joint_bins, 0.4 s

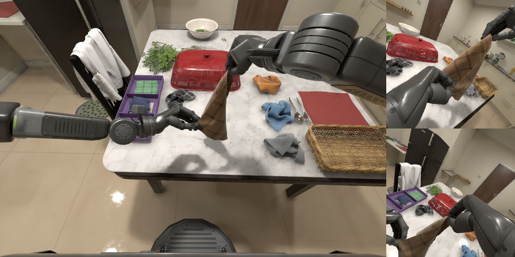R joints 85 48 -65 129 50 -77 69, 462 -98 372, 30 22 -93, 92 18 34, 0, tips 16 48 121, 18 57 126, 4 53 124, -13 50 122, -28 52 109. L joints 88 45 -120 115 119 15 32, 408 -13 212, -20 -90 -39, -97 24 -4, 0, tips 16 -50 120, 22 -57 125, 4 -54 123, -12 -52 121, -28 -54 109. Torso joints 319. Base. Head 0 52. Camera 78 0 642, 60 0 -80, 0 -100 0

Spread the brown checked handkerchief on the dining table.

125 137 129 129 136 130 122 0 128 128 128 128 128 128 128 128 128 128 128 128 128 128 128 107 140 180 118 95 55 135 0 128 128 128 128 128 128 128 129 128 128 128 128 128 128 128 128 128 128 128 128 128
